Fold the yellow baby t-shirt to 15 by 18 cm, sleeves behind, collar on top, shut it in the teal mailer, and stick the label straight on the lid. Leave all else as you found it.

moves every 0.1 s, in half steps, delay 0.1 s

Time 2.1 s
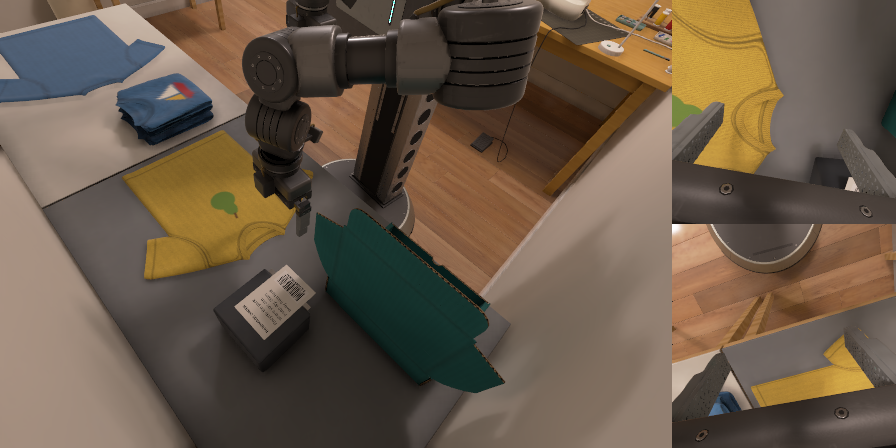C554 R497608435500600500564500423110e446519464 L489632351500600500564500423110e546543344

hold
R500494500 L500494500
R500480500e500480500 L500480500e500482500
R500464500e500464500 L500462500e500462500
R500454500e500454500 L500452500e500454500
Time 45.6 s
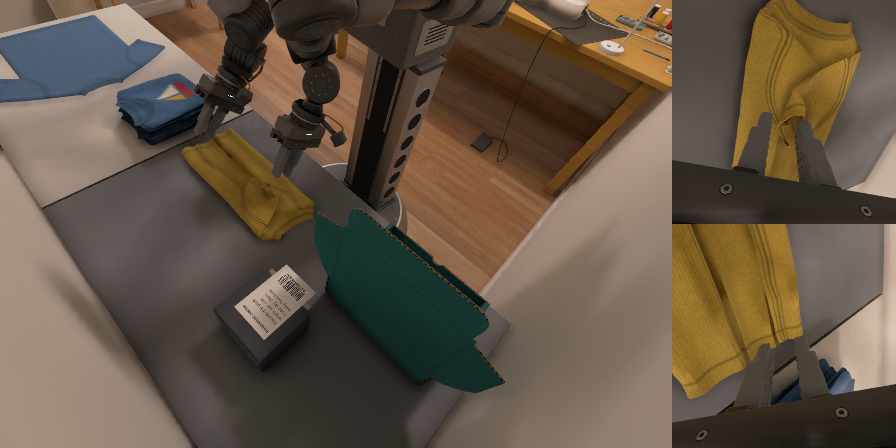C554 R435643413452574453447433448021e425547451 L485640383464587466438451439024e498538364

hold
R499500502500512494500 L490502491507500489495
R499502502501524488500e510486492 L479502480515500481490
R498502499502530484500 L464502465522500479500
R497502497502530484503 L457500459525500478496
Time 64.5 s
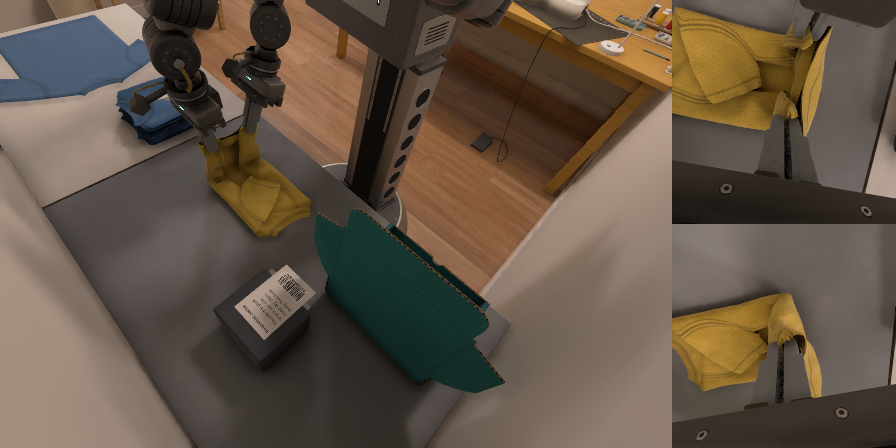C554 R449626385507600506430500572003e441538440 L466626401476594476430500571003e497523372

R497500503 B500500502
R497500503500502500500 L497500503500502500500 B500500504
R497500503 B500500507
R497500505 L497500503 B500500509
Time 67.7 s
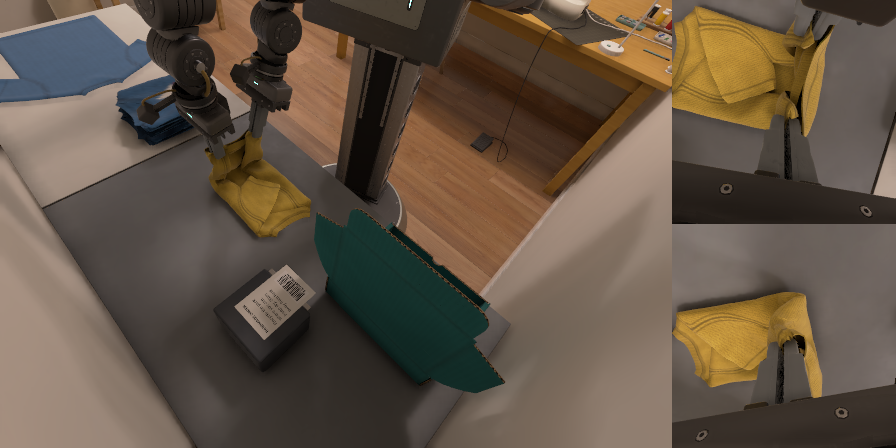C554 R454626381506600507427499568003e417537424 L469625397477594475427500568003e523527381

R475500524500506500500e475494524 L480500520500506500500e490518506 B500500517
R478500521500506500500 L481500518499506502500e493534496 B500500515
R478500519500508500500 L481500516499506502500e493540494 B500500513
R478498519500506500500 L483500516500506500500e496540493 B500500511
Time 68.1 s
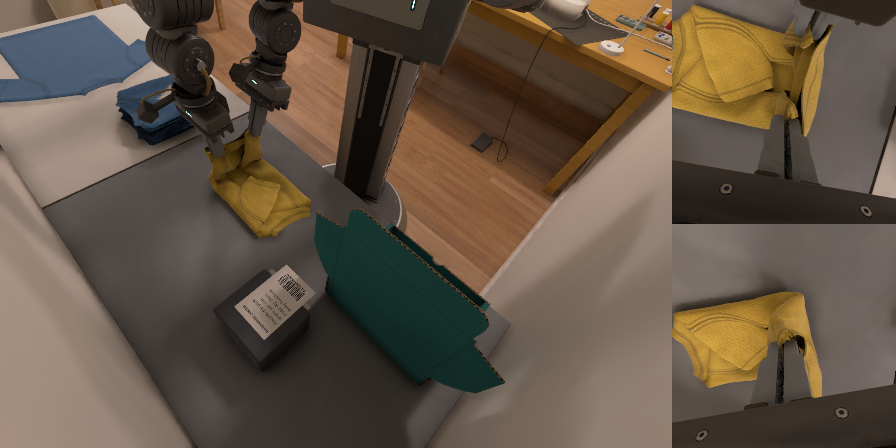C554 R453626382506600506427500569003e414537423 L469626398477594475427500569003e526531382

R481500518500504500500 L484500514500506500500e495536497 B500500510
R483500516500504500500 L486500513500506500500e494534498 B500500508
R486500513500504500500 L489498510e494530500 B500500507
R489498511500504500500 L491500510500502500500e496522501 B500500505
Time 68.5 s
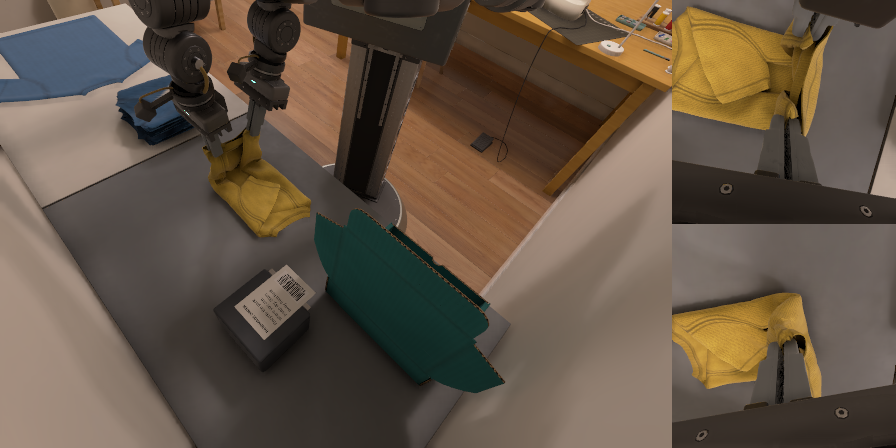C554 R452626383506600506428500570003e412537423 L468626398476594475428500570003e528539380

R491500510 L492500508500502500500e495516503
R494500509500502500500 L494500507
R495500505 L494500507500502500500
R497500503
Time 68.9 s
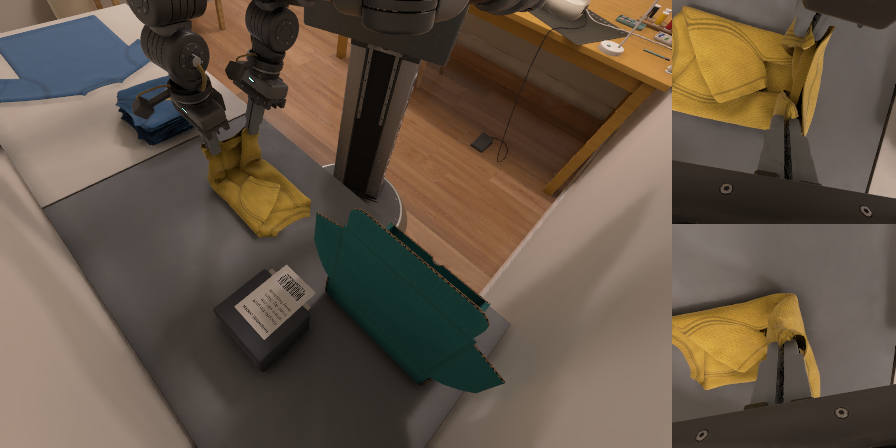C554 R451626384506600506429500571003e410537424 L467625399476594476429500570003e528542380

R498500501 L499500502
hold
hold
R499498502500502500500
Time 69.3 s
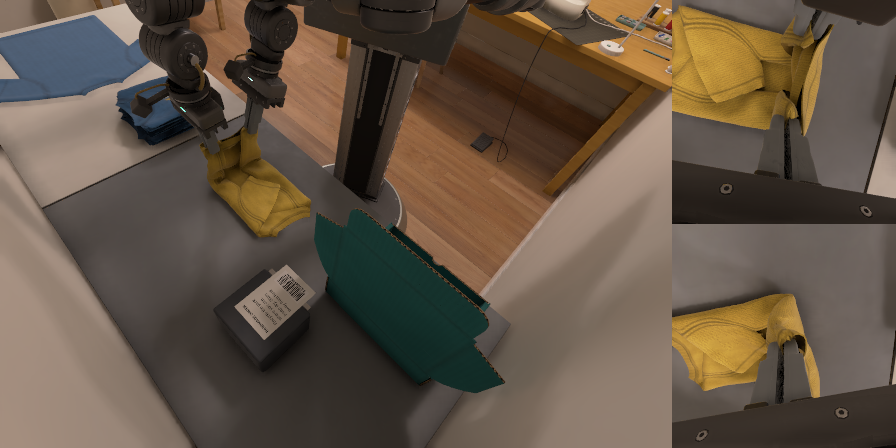C554 R450626384506600506429500571003e410537424 L467626400476594476429500571003e527542381

hold
hold
R502500499
hold
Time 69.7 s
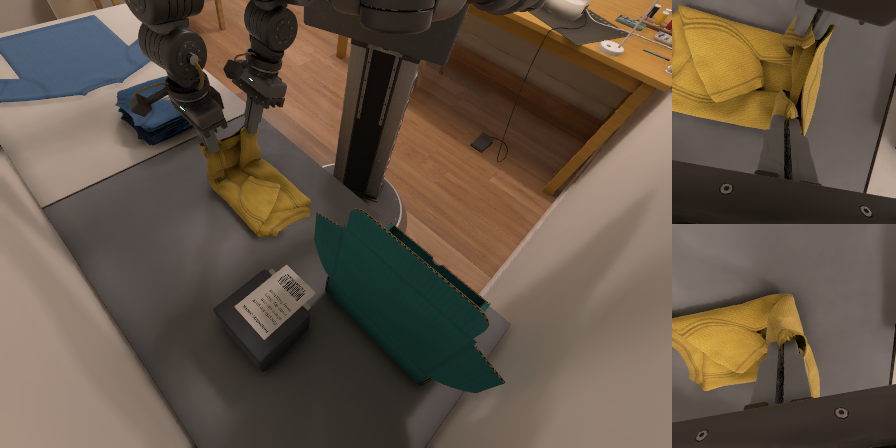C554 R450626384506600506430500571003e409537424 L467626400476594476429500571003e527542381

R505496495501500502500 L506496493501502502500
R516490486507502506500e537474471 L517490484506504508500e534480468
R528490472510502509500e562462453 L528490474510504511500e552476452
R534494466510500511500e574466447 L536496466512502509500e560492446
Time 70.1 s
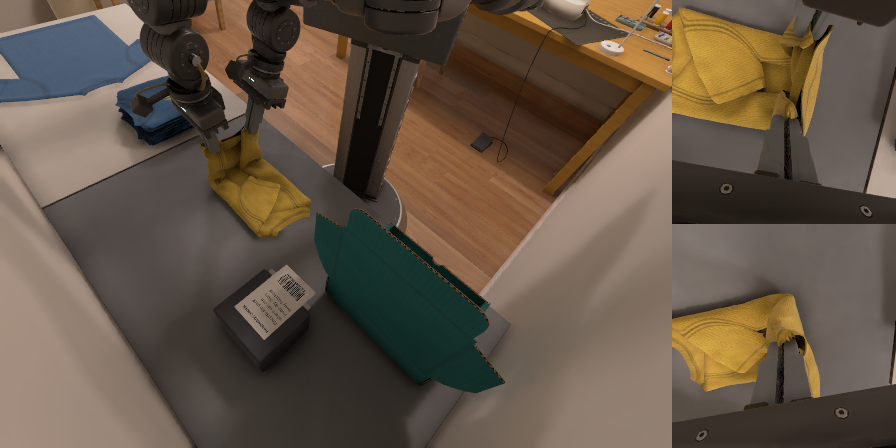C554 R451625383505600508431497572003e413535422 L468625399474594478430497572003e530541378

R535502464510500511500e578480448 L537502464512500509500
R532504465510500511500 L534506466511500511500
R532508467510500511500 L532508465511500511500
R536512466510500511500e589500453 L534510466510500509500
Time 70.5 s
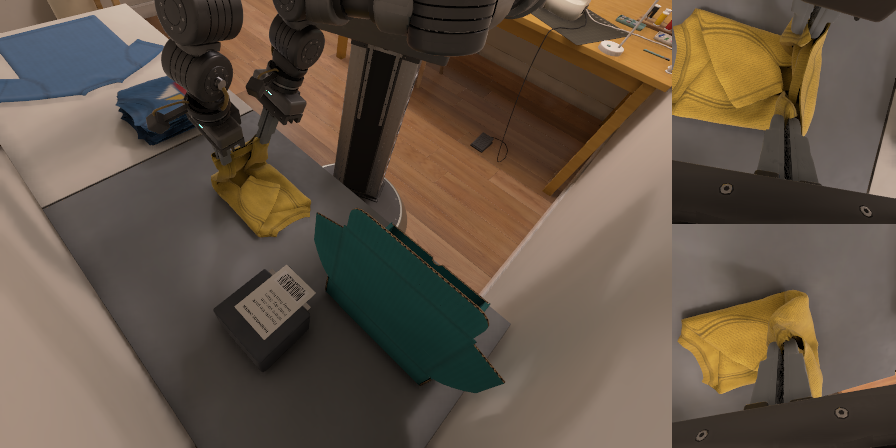C554 R458625375497599516431486571003e429530410 L475625391466593485431486571003e543541366

R536516466510500511500e594500457 L534514466510500509500e572540457
R532516467510500511500 L534518468510500509500
R529520470510500509500 L531522471510500509500
R526522472508500508500 L526524472508500508500
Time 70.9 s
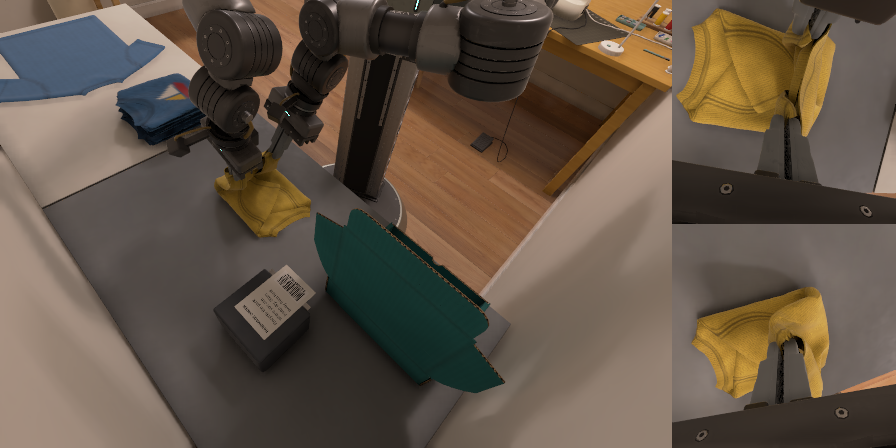C554 R465628368490597523433476570003e447531401 L482628384460591493432476570003e558549357

R525526476506500508500 L524526473508500508500
R523528477506500508500 L523528477508500508500
R520530480506500508500 L520530480506500508500
R517530484505500505500 L517530484505500505500
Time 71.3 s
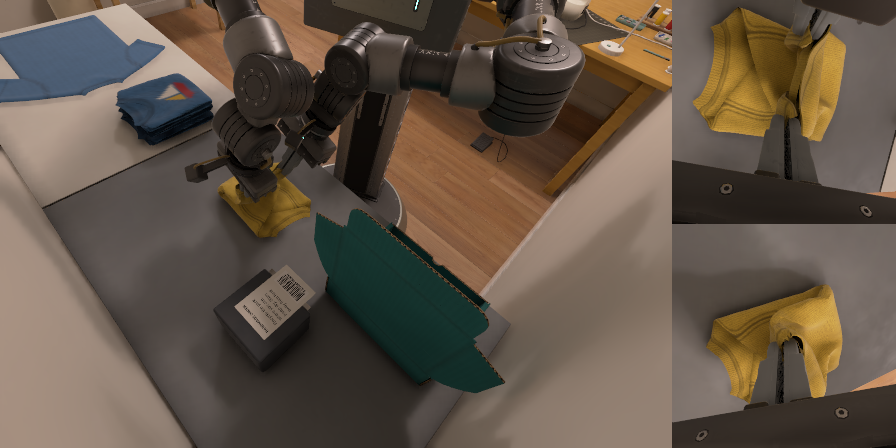C554 R471633363485595529434468569003e464539396 L487633378455589498434468568003e571556352

R514530487503500505500 L514528487505500505500
R511530490503500503500 L511530490
R508528492 L508528492501500502500
R506526493501500502500 L506528493501500502500
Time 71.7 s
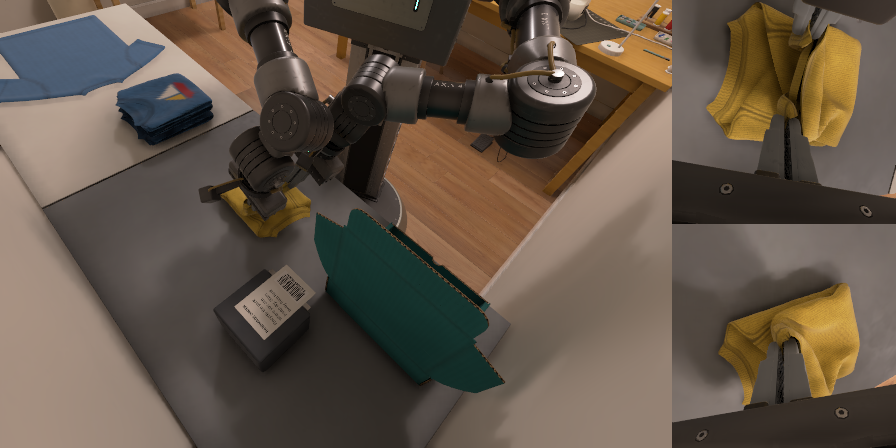C554 R474640360481593532436464568003e476548394 L491640375452588501435464567003e578563350

R503524497 L503524497
R502522499 L502522499502500501500
R502518499e515530500 L501516498
R500512500e512530501 L500512500
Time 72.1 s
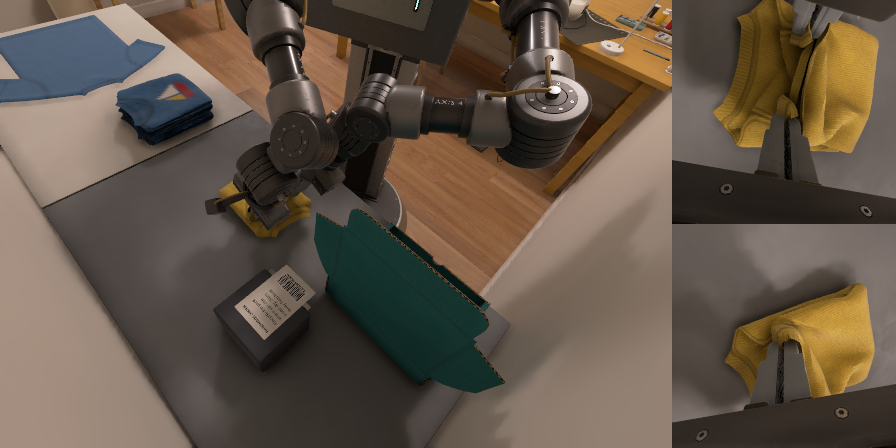C554 R475645359481593533436463567003e481555394 L491645374451587501436463567003e580568350

R500508500e506514502 L500508500
Re502502501
hold
L499498502
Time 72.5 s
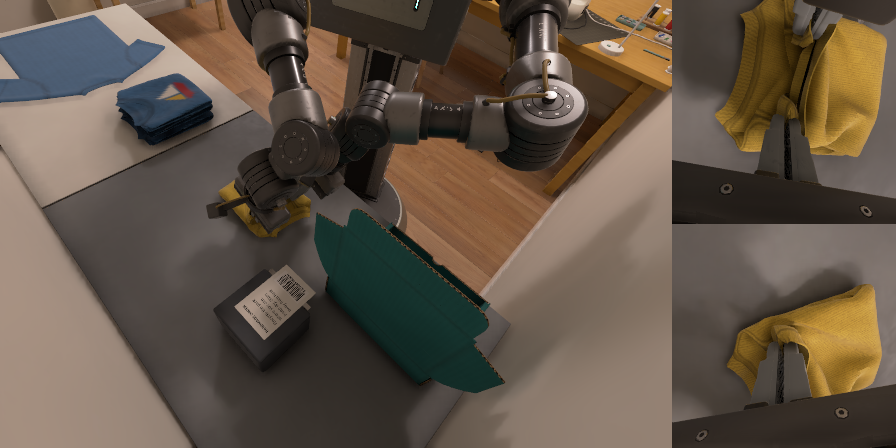C554 R475647358480593533436463567003e483558394 L492647374451587502436463567003e581569351

hold
hold
R502500499 L502500499498500499500
R503500497499498498500 L505500495497500497500
R505500495497498495500e486488498 L505500495497500497500
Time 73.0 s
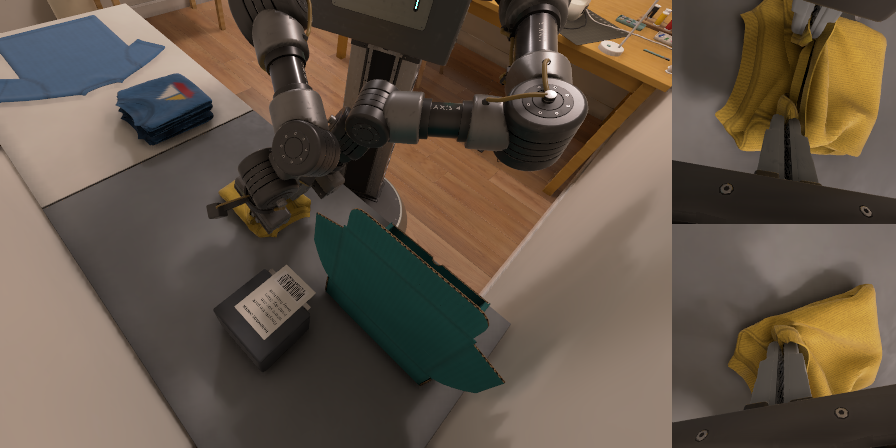C554 R475647358481593532436463567003e483558394 L492647374451587501435463567003e581569351

R503498495497500495510e484480498 L505500495497500497510
R502498499499500498505e492490498 L502500499499500498505
R500498500500500500509e500498500 L500498500500500500507
L500498500
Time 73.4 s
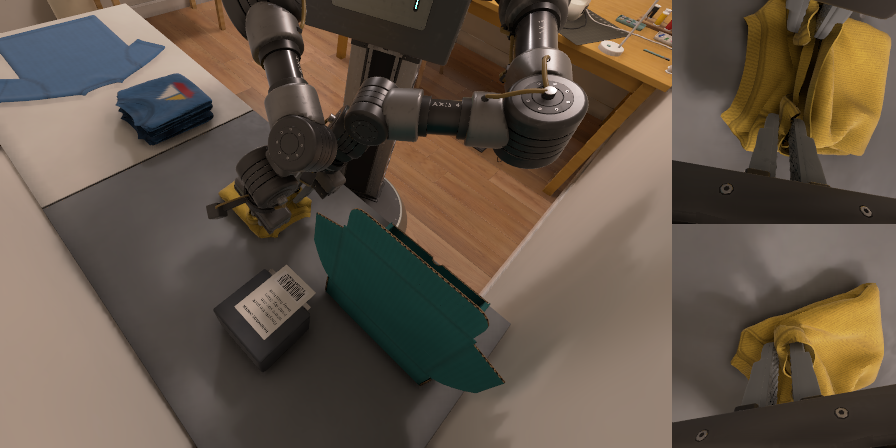C554 R476647357483594531435466567013e481556394 L492647373453588499435466568006e580568351

hold
hold
hold
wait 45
R500500500500500500506 L500500500500500500506
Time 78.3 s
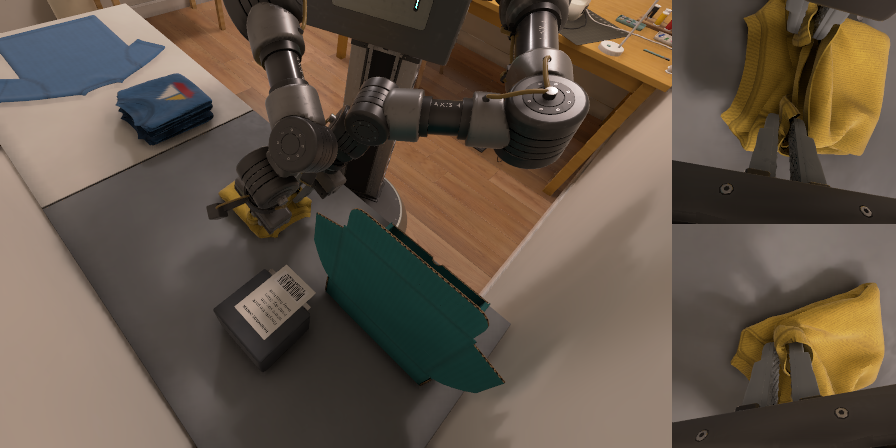C554 R476647357483593531435465567012e481556394 L493647373453588500435465568012e580568351

hold
R502498501
hold
hold
